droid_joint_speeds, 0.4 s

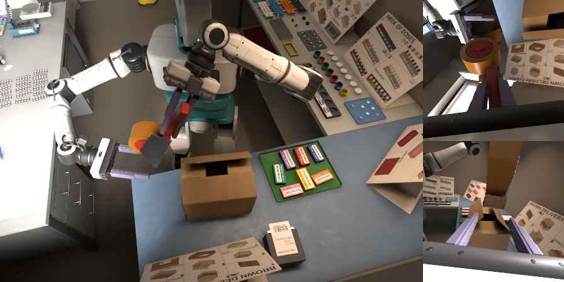R joints 70 61 -71 95 -20 59 -82, 471 -105 306, -1 99 -14, 100 1 0, 76. L joints 121 24 -65 93 -87 90 -92, 475 -2 519, 57 -39 -72, -3 87 -50, 22. Torso joints 378. Base. Camera 858 155 1086, -54 -7 -84, -10 99 -1

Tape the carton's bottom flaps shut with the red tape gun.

[0.00, 0.00, 0.00, 0.00, 0.00, 0.00, 0.00, 0.41, 0.01, -0.03, -0.01, -0.01, -0.02, 0.00, -0.02, 1.00, 0.000, 0.000, 0.000, 0.000]
